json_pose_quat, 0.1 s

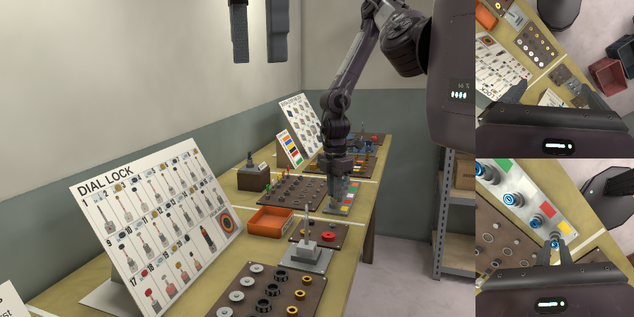R 94 -480 49, 1 0 -100, -14 99 0, 17. L 513 -6 475, 0 0 -100, 0 100 0, 110. Base. Camera 674 413 471, -28 -92 -27, -95 31 -6
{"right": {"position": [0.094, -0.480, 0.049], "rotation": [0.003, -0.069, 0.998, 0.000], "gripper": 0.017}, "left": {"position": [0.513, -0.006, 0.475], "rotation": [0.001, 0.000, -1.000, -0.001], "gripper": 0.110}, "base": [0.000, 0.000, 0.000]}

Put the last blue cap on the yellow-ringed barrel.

{"right": {"position": [0.094, -0.479, 0.046], "gripper": 0.032}}
